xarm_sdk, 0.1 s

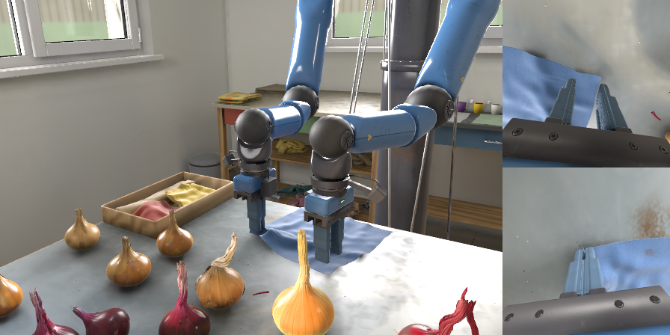R 551 -104 27, 0 0 -100, -100 1 0, 2. L 590 95 38, 0 0 -100, 100 -9 0, 32. Base. Camera 1262 435 452, -75 -58 -31, -60 80 -3
right.set_servo_cartesian([550.8, -103.9, 27.3, 179.9, 0.0, -90.3])
right.set_gripper_position(18)
left.set_servo_cartesian([590.0, 94.6, 38.4, -180.0, 0.0, 85.1])
left.set_gripper_position(287)
base.move(0.0, 0.0, 0.0)

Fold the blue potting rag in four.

right.set_servo_cartesian([550.7, -103.9, 27.4, 179.9, 0.0, -90.3])
right.set_gripper_position(27)
left.set_servo_cartesian([591.3, 92.7, 26.0, -180.0, 0.0, 84.6])
base.move(0.0, 0.2, 0.0)
